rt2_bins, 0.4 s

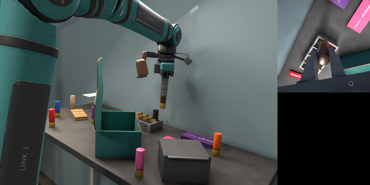R 711 96 160, 0 0 -100, -74 -67 0, 21. Base. Camera -28 -395 329, 75 63 -19, 65 -76 6

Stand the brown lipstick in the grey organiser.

0 129 195 129 128 128 128 217 128 128 128
